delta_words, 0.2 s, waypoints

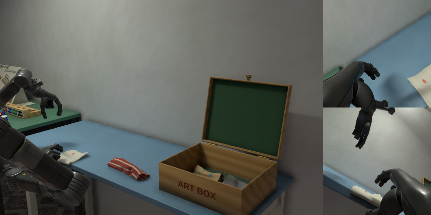R -480 595 1428, 41 47 78, 30 -88 36, 65, tips 15 7 124, 24 87 125, 7 87 125, -10 40 66, -21 39 60. L -540 437 1602, 10 99 -9, -64 0 -77, 60, tips 15 -9 124, 24 -84 125, 6 -84 125, -10 -40 66, -22 -39 60. Base. Camera 615, 0 25 97, 100 1 0

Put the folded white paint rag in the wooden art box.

R right 3 down 4 away 2 tipaway 1 tipright 1 open 1t500500500i500499500m500500500r500500500l500500500 L right 0t500500500i500500500m500500500r500500500l500500500
